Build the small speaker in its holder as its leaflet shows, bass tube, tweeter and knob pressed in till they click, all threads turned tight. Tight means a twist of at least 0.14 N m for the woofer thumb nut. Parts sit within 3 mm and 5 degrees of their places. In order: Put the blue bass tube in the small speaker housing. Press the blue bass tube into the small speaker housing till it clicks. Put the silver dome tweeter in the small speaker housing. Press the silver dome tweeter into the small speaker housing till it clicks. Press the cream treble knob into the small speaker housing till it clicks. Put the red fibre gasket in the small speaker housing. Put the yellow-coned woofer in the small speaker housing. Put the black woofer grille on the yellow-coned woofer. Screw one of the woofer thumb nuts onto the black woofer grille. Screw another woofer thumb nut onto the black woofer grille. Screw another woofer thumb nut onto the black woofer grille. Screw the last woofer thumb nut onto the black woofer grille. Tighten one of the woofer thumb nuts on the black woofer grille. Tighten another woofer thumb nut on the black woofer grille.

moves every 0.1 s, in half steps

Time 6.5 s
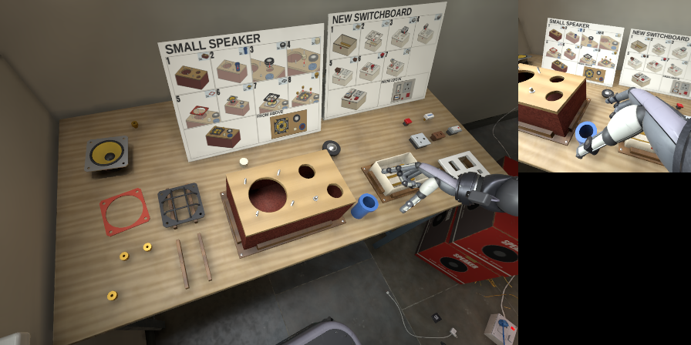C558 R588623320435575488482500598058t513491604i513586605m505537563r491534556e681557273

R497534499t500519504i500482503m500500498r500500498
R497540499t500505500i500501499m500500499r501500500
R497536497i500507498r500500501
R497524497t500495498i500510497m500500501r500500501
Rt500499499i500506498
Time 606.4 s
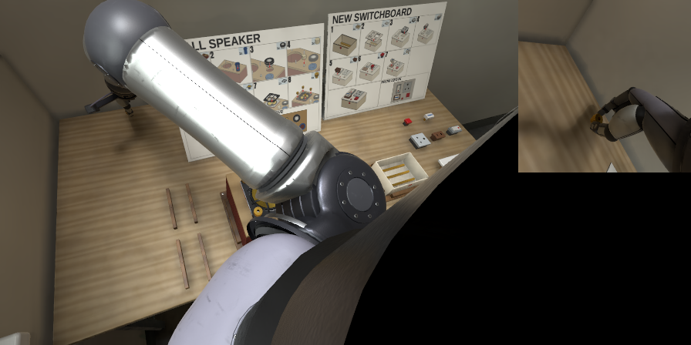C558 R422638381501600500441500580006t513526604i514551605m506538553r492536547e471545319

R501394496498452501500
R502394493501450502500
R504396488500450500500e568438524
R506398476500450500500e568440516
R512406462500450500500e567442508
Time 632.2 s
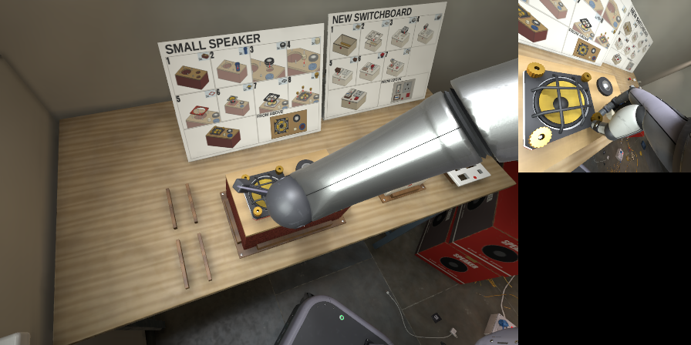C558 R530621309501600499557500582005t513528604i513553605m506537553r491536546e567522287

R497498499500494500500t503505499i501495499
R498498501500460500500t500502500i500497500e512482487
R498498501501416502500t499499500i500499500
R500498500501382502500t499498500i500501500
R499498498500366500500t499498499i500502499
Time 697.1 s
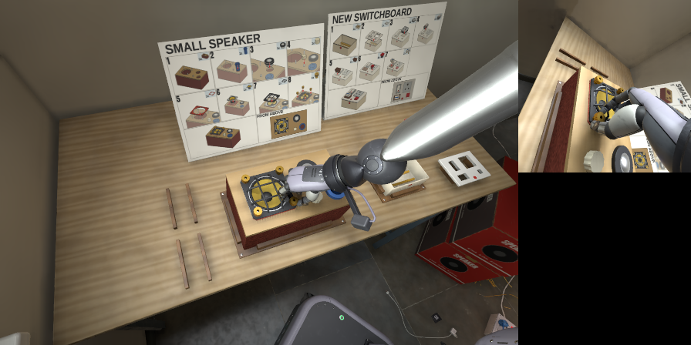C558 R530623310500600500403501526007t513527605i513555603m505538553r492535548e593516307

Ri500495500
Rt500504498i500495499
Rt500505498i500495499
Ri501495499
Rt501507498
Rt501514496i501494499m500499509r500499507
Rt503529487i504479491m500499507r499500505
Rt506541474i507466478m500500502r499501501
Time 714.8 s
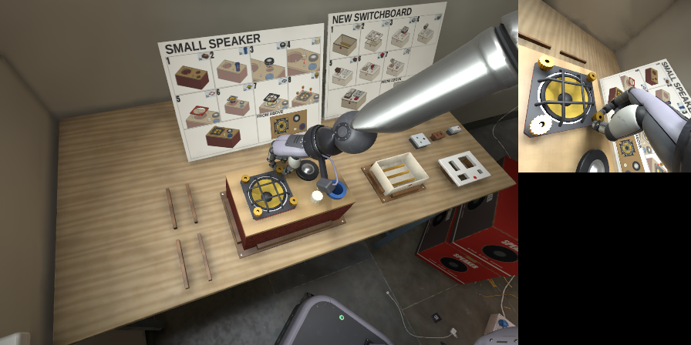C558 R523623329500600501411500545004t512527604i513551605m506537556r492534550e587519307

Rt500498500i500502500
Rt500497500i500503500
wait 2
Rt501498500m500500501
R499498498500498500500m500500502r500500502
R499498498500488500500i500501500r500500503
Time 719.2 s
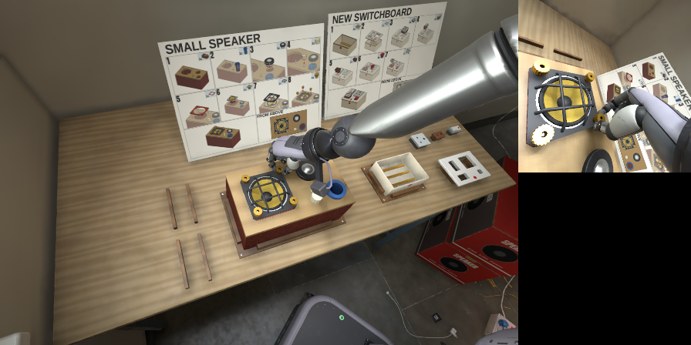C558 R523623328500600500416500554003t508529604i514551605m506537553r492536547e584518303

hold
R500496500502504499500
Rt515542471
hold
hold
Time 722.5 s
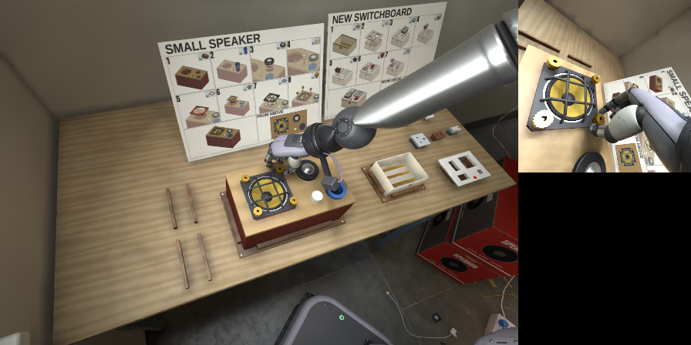C558 R523622328500600500406500533012t512522604i513556606m506537561r492534555e589520309

hold
R501498497500496500500
hold
hold
hold
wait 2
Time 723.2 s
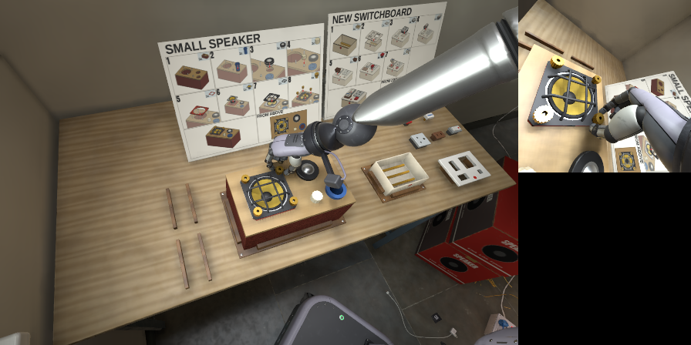C558 R523622328500600500405500531012t512522604i513556606m506536562r492534555e591521311

R499500496
hold
hold
R499498496
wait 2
Rt500505500i500494500
hold
Ri501493499
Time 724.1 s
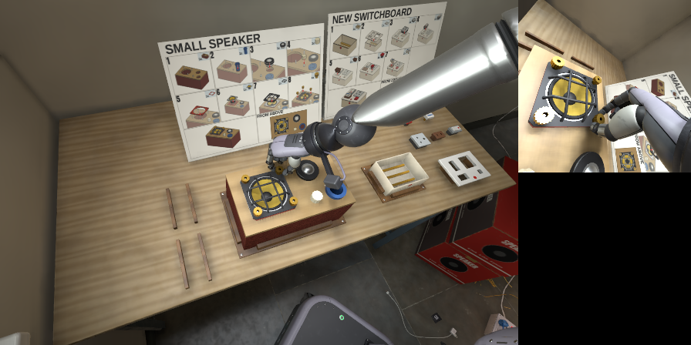C558 R523622328500600500405500531007t512525605i513552606m506536562r492534555e590521311

Rt501507498i502490497
Rt503525490i505474488m500500498r500500498
Rt506539478i509463475m500500497
Rt507542473i510461470r500500498
Rt507542473i510460470m500500497r500500498
Rr500500498
Rm500500497r500500498
Ri510459469r500500498
hold
Rm500500497r500500498
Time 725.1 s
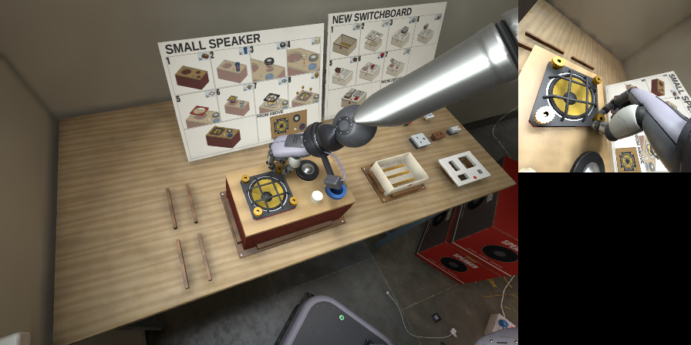C558 R523623328500600500405500531003t512527604i513550605m506536556r492534550e590521311

R499498498500506500500
R499498498500514500500r500501498
R499498498500520500500
R499498498500522500500m500501499
R500498500500516500500
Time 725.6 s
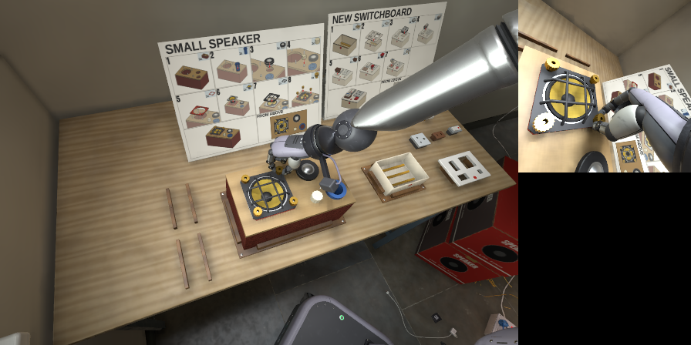C558 R523623328500600500408500540003t510528604i514550605m506537553r492535548e588520308

R500498500500510500500t510540473r500501499
hold
hold
hold
R500498500500510500500
R500498500500518500500
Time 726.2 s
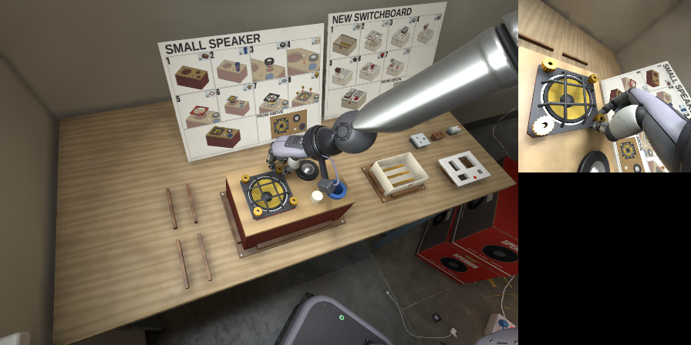C558 R523623328500600500410500544003t510528603i514550605m506537553r492536547e587519307

R500498500500518500500
hold
hold
Rt513540473
hold
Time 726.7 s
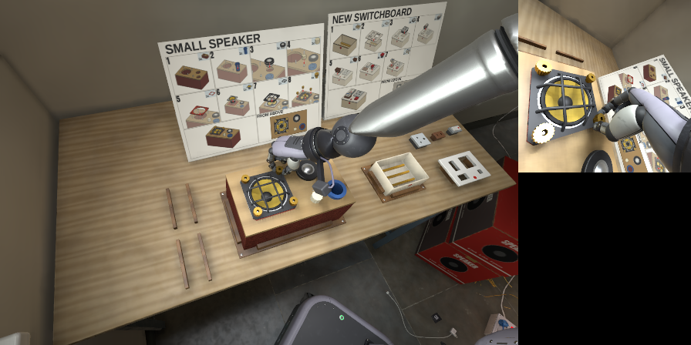C558 R523623328499600500414500551003t509528603i514550605m506537553r492536547e585518305

hold
R500498500502508499500
R500498500502514499500
R500498500502514499500
hold
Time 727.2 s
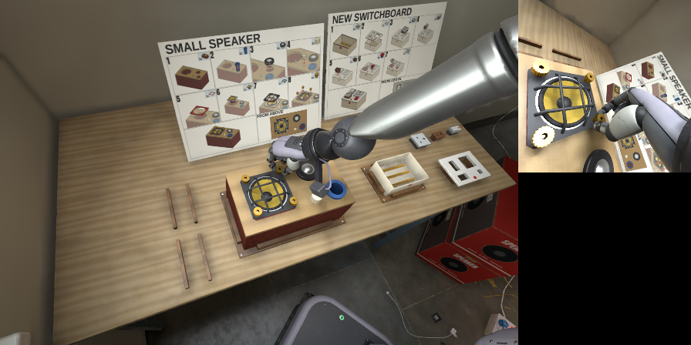C558 R523623328500600501416499555003t509528603i514550605m506537553r492536547e583518302

R500498500500504500500t514540473i510459470
hold
hold
R500498500500508500500
R500498500500516500500i510460471
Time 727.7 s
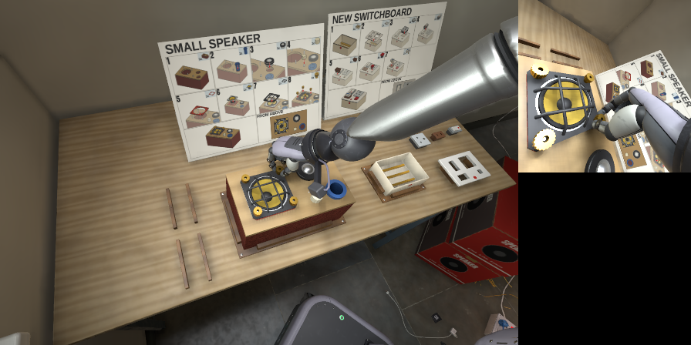C558 R522622328499600501418499557000t520539600i514547604m506537553r492536547e583518301

Rt499528480i509461470
Rt494507497i507471477
Rt493504500i506476481
Ri506476482
Rt493505498i507472477
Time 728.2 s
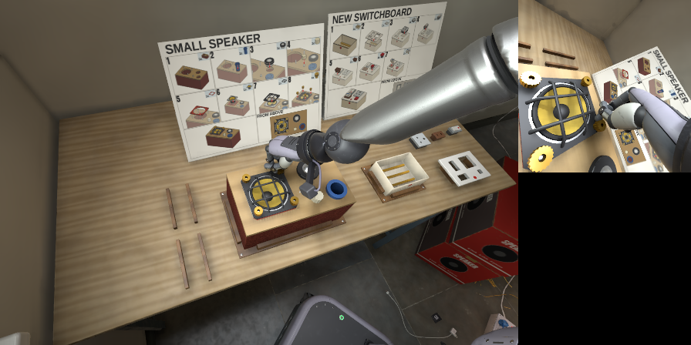C558 R521622328499600501421499562000t525557590i515538602m506537553r492536547e581517299

Rt493505497i508471475
R506498500500500500500
Rt494505497i507471474
Rt494504498i506472474
Ri505473475
Rt495504499
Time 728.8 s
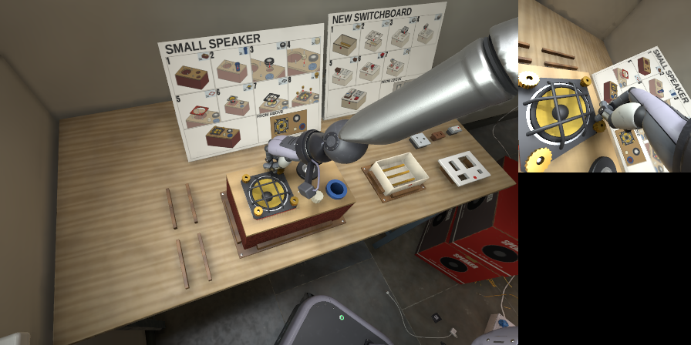C558 R520623329499600501422499562000t525557590i516536600m506537553r492536547e580518299

R509494497t495500502i503478480m500501499r500501498
Rt494495506i500484486m500500498
Rt493489509i498490491m500501498
Rt492483512i498498497m500501498r500501498
Rt491477513i493504499m500501498
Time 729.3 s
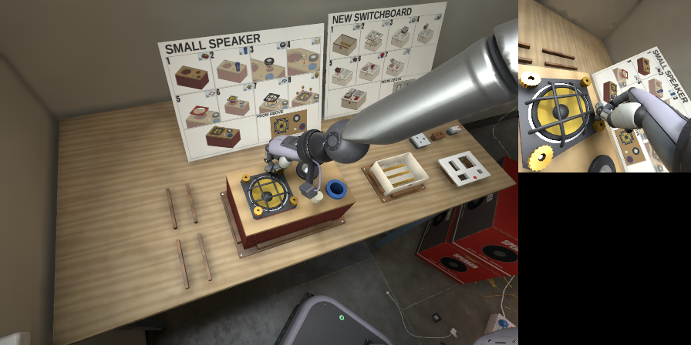C558 R520622328499600501421499562000t525549598i515539600m506539550r492537545e580517298

Rt490476512i492508501m499500500r499500500
Rt495486506i494504500m499499504r500499503
R501498502500500500500i495502500m500499503r500500502
Rt497499500i495499499m500499503r500499502
Rt495500499m500499503r500499502
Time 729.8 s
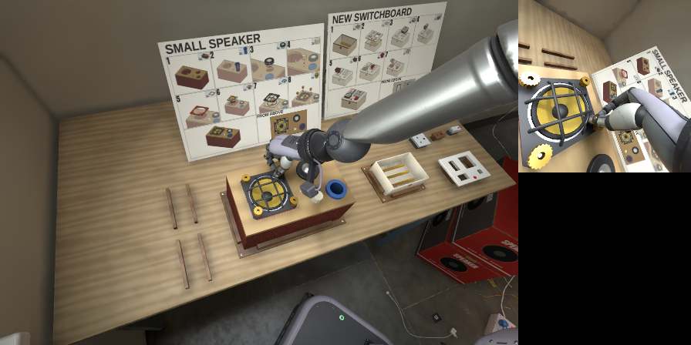C558 R521622328499600501422499562000t521532606i514546601m505537553r491536547e580517298

Rt495501499i495501499m500499503r500499503
Rt495501499m500500503
Rt495501499r500500502
hold
Rt495502499m500500501
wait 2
Rt495498500i495502500m500500502r500499502
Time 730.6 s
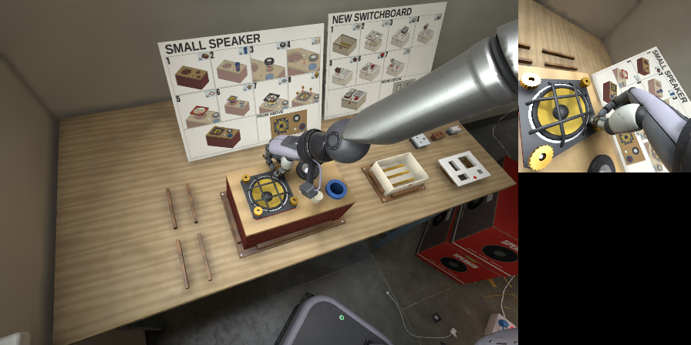C558 R521622328499600501422499562000t519532605i514548601m506537557r491535550e580517298

Rt494493500i494508500m500501503r500499504
Rt494489500i494512500m500501503r500499504
Rt494490500m500501503r500499503
Rt493491499
Rt493495499i496500500r500500501
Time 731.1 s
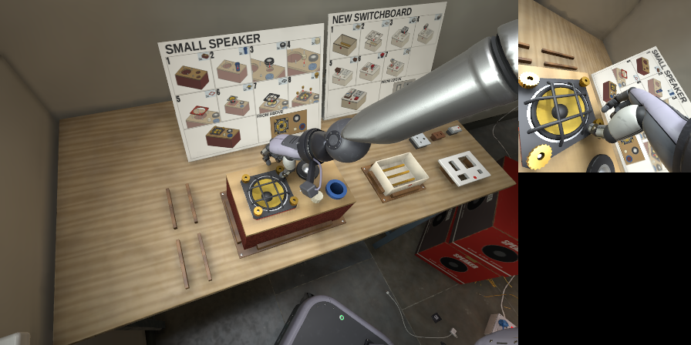C558 R521622328499600501422498562018t513519604i512561602m506538561r492533555e580517298

Ri497499500m500499501
Ri498498501
Rt499501500
Ri499498501
Rt500502500
Rt501503500
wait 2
Rt502503500
Rt502504500
hold
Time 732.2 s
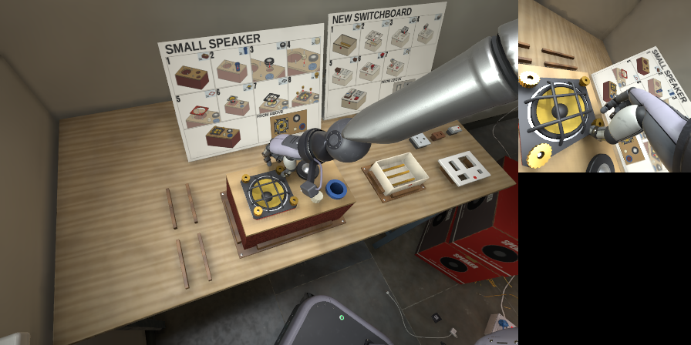C558 R521622328499600501422499562016t512520605i512560604m506537562r491534556e580517298

hold
R507500495499500498500t502504500
R515502494497498499500
R518502496497488499500
R514500497499476498500
R508498499500466500500t500499500
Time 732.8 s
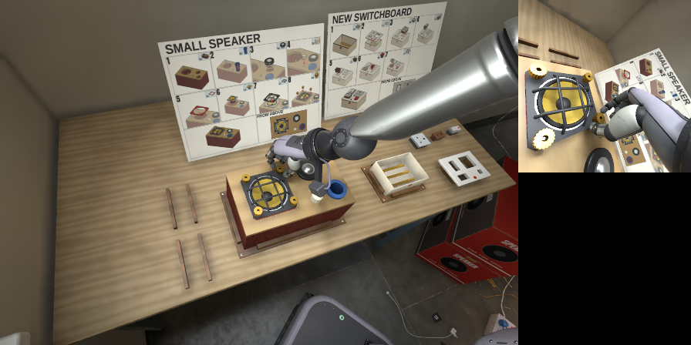C558 R524622328500600500417500556012t513523605i512560604m506537562r491534556e583517301

R504498499500462500500t499498500
R502498499500460500500
R499500498500460500500
R499500498500460500500
R501500497500460500500
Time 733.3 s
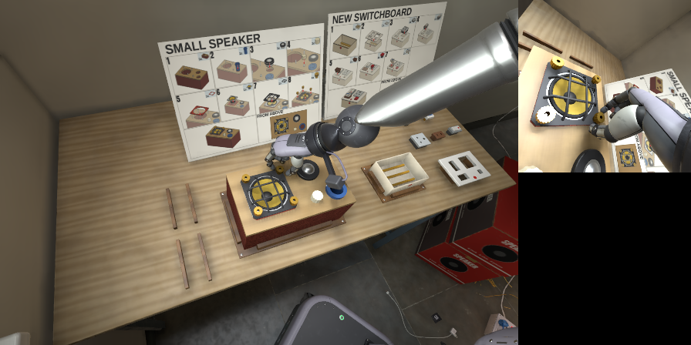C558 R524622328500600500405500530014t513521605i512560604m506537562r491534556e591520310

R501498497500460500500
R499498498500460500500
R499498498500470500500
hold
hold
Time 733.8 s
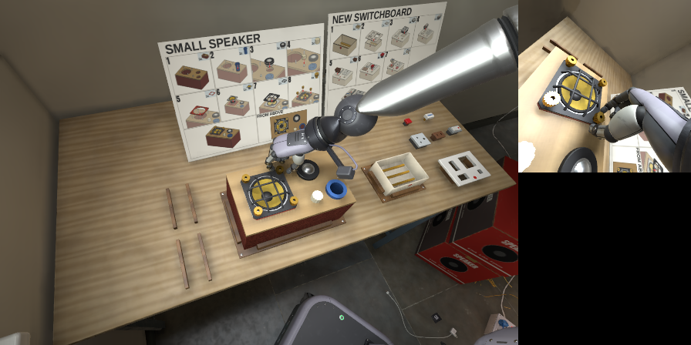C558 R524622328500600500400500509014t513521605i512560604m506537562r491534556e596524316

hold
hold
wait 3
R496500499
R494502500
R494502500
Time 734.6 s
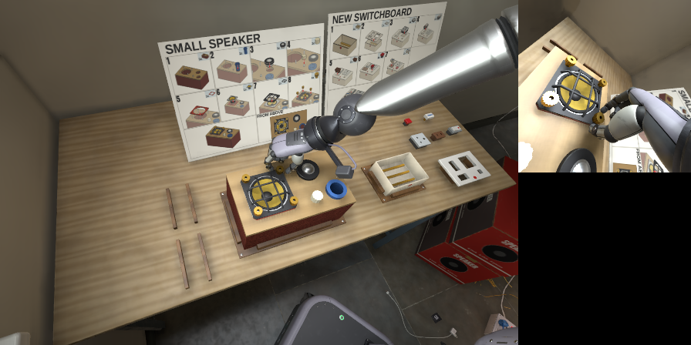C558 R523622329500600500400500509014t513521605i512560604m506537562r491534556e596524317

hold
hold
hold
R499498496
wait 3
Rt500504500
Rt500505500i499498500
Rt500505500
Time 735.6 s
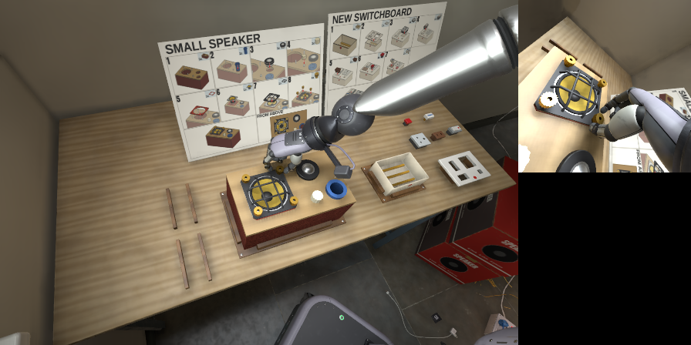C558 R523622329500600500400500509012t513524605i512559604m506537562r491534556e596525317

Rt500500499
Rt500499500i499498500
hold
hold
Ri499498500
hold
Ri499498499
Ri499497499
hold
Ri498500500
Ri498500500
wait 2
Rt501507498i499498498
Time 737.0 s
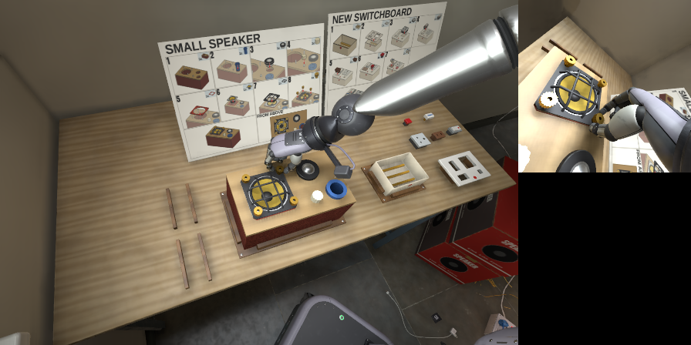C558 R523622329500600500400500509010t512523605i513555604m506537562r491534556e596525317

Rt502522493i501485494m500500499r500500498
Rt500501500i498500500m500500501r501500500
Rt500506498i499501500
Rt502523491i502483493m500500499r500500499
Rt505538479i505469482m500500497r499500497
Rt506541473i507466478
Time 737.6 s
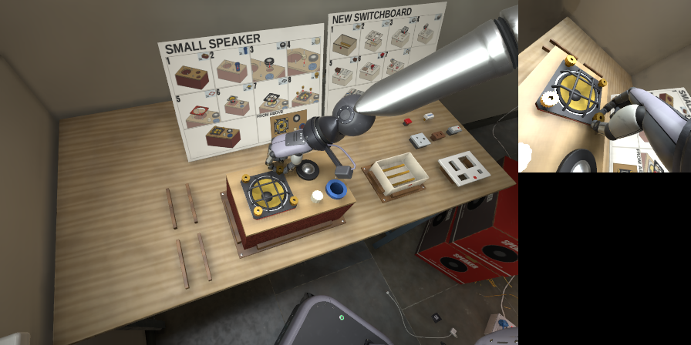C558 R523623329500600500400500509004t514528604i514551603m506537560r492534553e596525317

Rt506541473i507466478m500500497r500500498
R497498497m500500497r500500498
Rt505540474i507465478r500500498
Rm500500497r500500498
hold
Rm500500498r500501498
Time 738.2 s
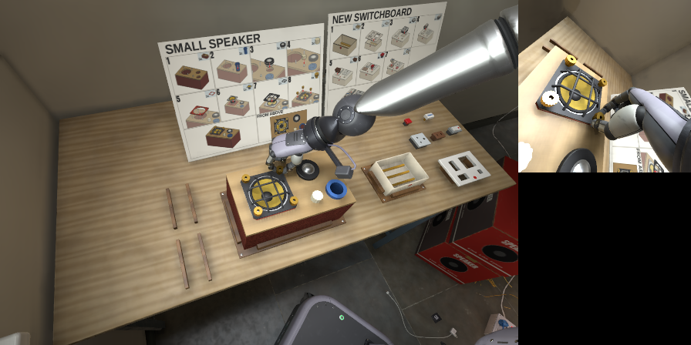C558 R523623329500600500400500509003t514529604i513552603m506537555r492534550e596524317

R499500498m500500498
hold
Ri508465477m500501498r500501498
hold
Rt502526487i505476489r500500499
Rt500505499i501496499m500499501r500499501
Rt500499500i500501500
Rt500499500i500502500
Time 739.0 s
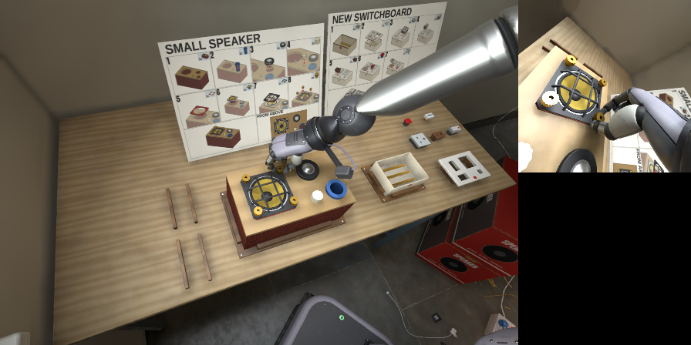C558 R523623329500600500400500509006t514526604i513554604m506537554r491534548e596525317

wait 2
R497498499
hold
Rt501501499
R497498497i500498500
Ri500496500
Rt500503499i500496500
Rt499501500i500503501m499500509r500499507
R499498498t499511497i501494498m499500507r500500506
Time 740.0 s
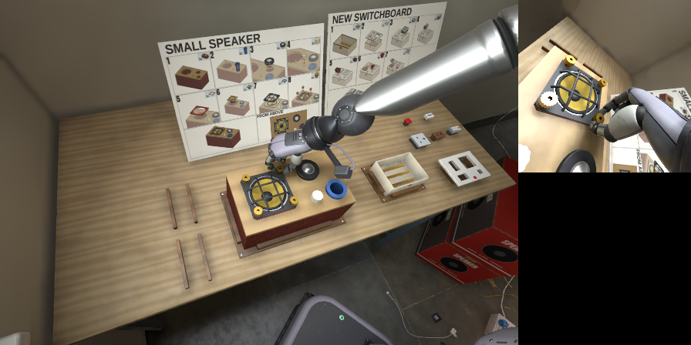C558 R523623329500600500400500509008t514525604i513553604m506536556r491534550e596525317

Rt500517495i502487496m500501502r500501502
Rt499497501i499503501m500500502r500500503
Ri499505502m500500502
Rt499495501
Rm500500502
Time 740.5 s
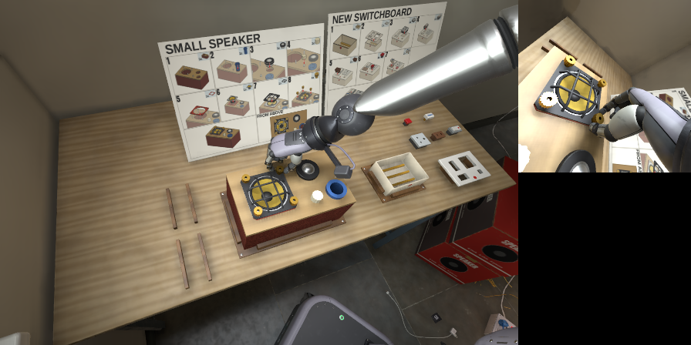C558 R523622329500600500400500509012t513522605i512557606m505536561r492534556e596525317

Rt499500500i500499500m500500501
Rt500501500
Rt500507500i501493500
hold
Rt500506500i501493500
Rt501513495i502487495m500500499r500500499
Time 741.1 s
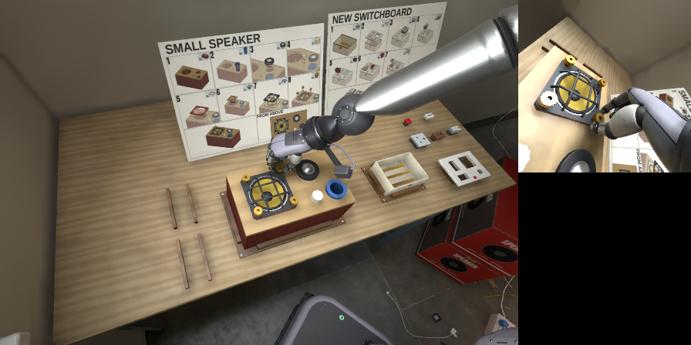C558 R523622329500600500400500509007t512525605i513552606m505536562r492534556e596525317

Rt504530486i506471484m500500498r500500497
Rt506539476i508463474m500500497
Rt508541475i509463473
Rt509541473i509463472m500500497r500500498
Rr500500498
Ri509462471m500500497r500500498
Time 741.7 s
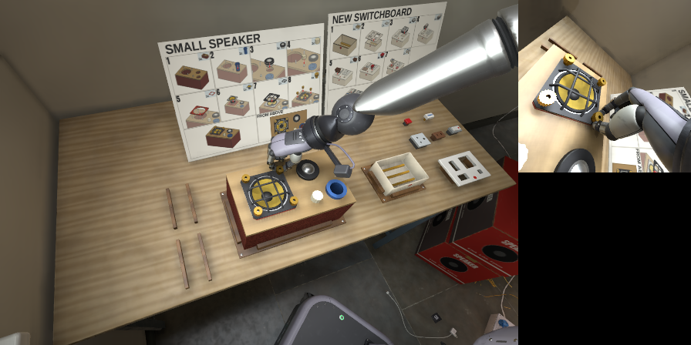C558 R523623329500600500400500509002t510529604i513550605m505536558r492534552e596525317

hold
Rm500500497r500500498
R499498496
hold
Rt510539474m500501498r500501498
hold
Rt509535480i508465477
Rt503516494i503484493m500500501r500500501
Rt499500500i500501500r500499501
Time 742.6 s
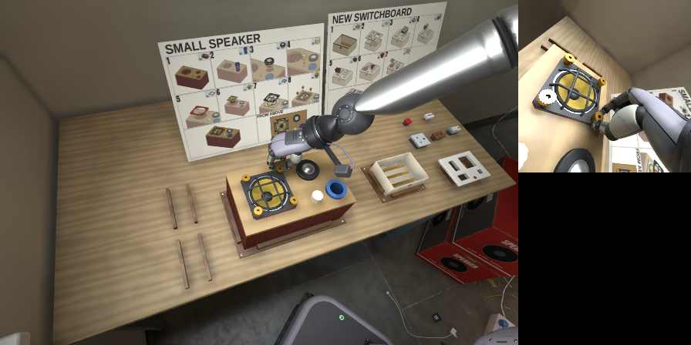C558 R523623329500600500400500509004t511527604i514550605m506537554r492534548e596525317

Rt499499500i499502500m500499501
Rt500498500i499503500
Rt501498499i500503500
Rt502495500i500505500m500499502r500500503
Ri499503500m500500504r500500504
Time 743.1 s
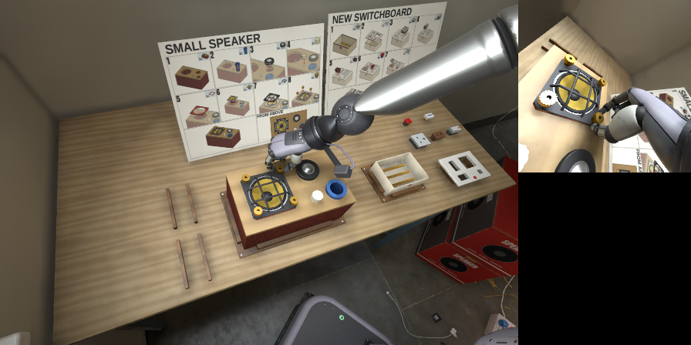C558 R523623329500600500400500509011t511522604i513556605m506536555r492534550e596525317

Rt502498500m500500505r500500505
R501498497500510500500t501500500m500500505
R501498496500524500500m500500504r500500502
R500498494502534499500m500500502r500500501
R500498494502538499500m500501501r500500501
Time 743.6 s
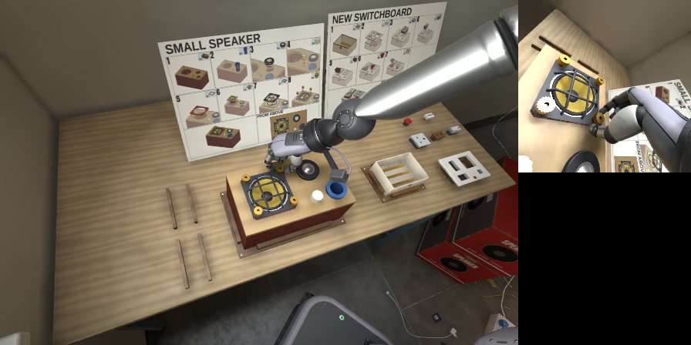C558 R523623329500600500402500522012t512522604i512557605m506536561r492533555e594523314

R499498496502530499500m500501501
R499498498
hold
hold
hold
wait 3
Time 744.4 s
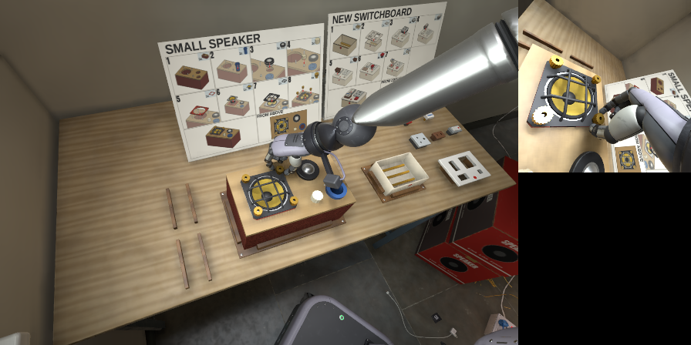C558 R523623329500600500405500532013t512522604i512557605m506537562r492534555e590521310

hold
Rt500504500i500495500
hold
Ri500495500
Rt500499500i500495500
Rt501500500i500499500
Rt502517495i503483493m500500499r500500499
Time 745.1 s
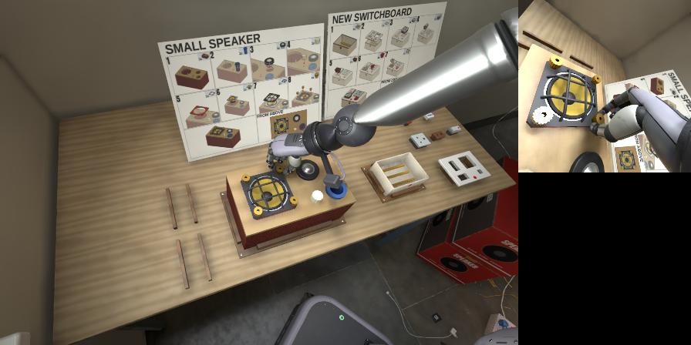C558 R523623329500600500405500532008t513524604i513551606m506537562r492534555e590521310

Rt504533484i507468481m500500497r500500497
R501498497t506542474i509461471
Rm500500497
Ri509462471m500500497r500500498
Ri509461471r500500498
Rm500500497r500500498
hold
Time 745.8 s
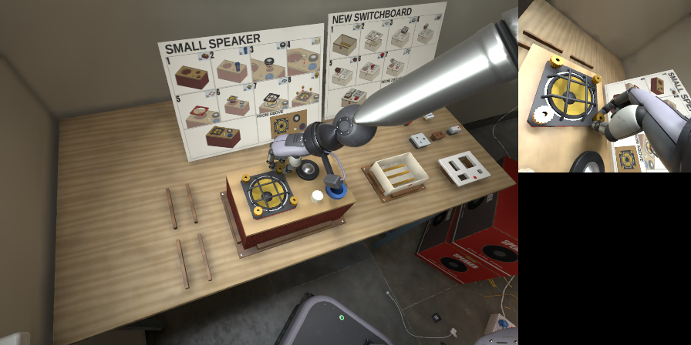C558 R523623329500600500405500532004t512527603i514550605m506537556r492534550e590521311

Rm500500498r500501498
Rm500500498
hold
Rt507540475m500501498r500501498
R497496497
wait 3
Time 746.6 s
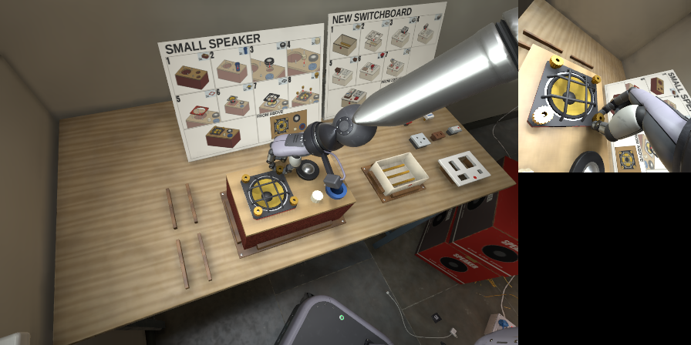C558 R523623329500600500405500532004t512527604i513550605m506538553r492535547e590521310

R499496498500508500500
R499496498500516500500
R499496498500522500500
R499496498500522500500
R499496498500516500500
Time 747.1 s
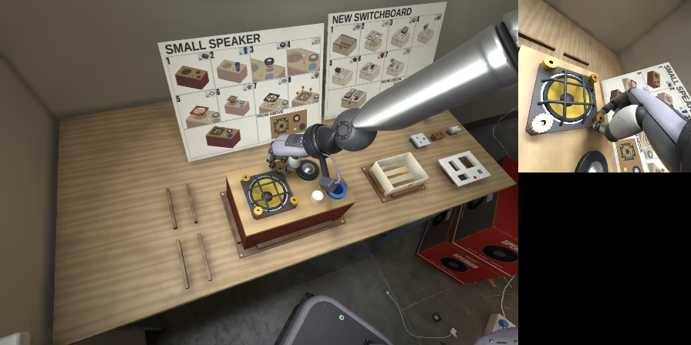C558 R523623328500600500409500542004t510527603i514550605m506538553r492535547e588519307

hold
Rt510540474r500501500
hold
hold
R499496498500510500500
R499498498500518500500
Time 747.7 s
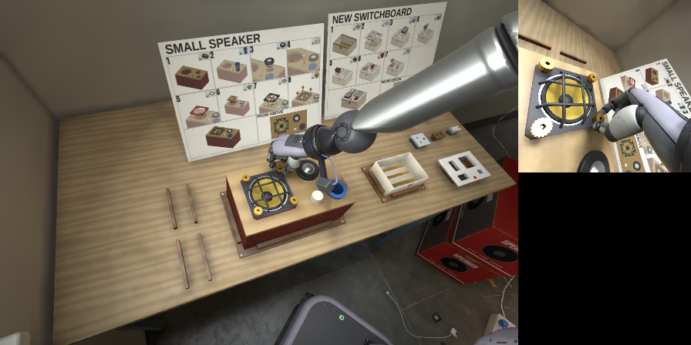C558 R523623329500600500412500547004t510527603i514550605m506538553r492536547e586519306

R499496498500518500500
hold
Rt512540474i509461471
hold
hold
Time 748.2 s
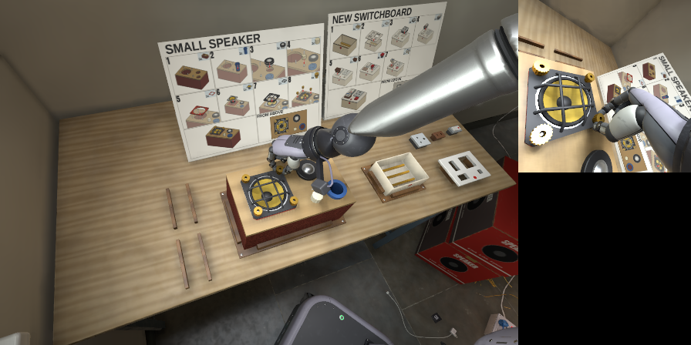C558 R523623328500600500415500552004t509527603i514550605m506538553r492536547e584518303

R499498498500506500500
R499498496500510500500
Rt513540474i509462472
hold
hold
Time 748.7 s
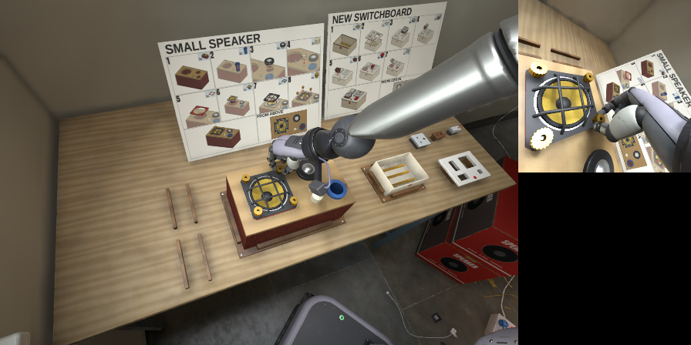C558 R523623328500600500417500556004t509527603i514550605m506538553r492536547e583518302

hold
R499496496500506500500t514540473
R499496496502510499500
hold
hold
hold
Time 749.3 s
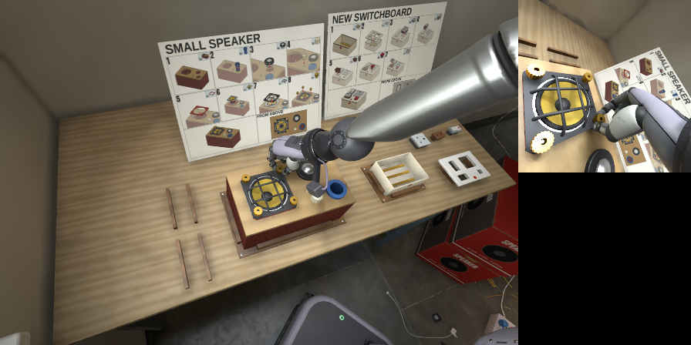C558 R523623328500600500419500559004t509527603i514550605m506538553r492536547e581517300

R499496496500502500500
Rt515541473i510462473
hold
R499496496500502500500
R499496496500506500500
R499496496500508500500
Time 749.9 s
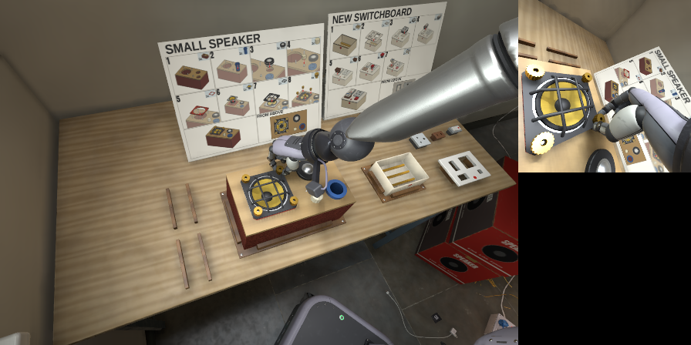C558 R523623328500600500420500560004t509527603i513550605m506538553r492536547e581517299

Rt516541472
hold
hold
hold
hold
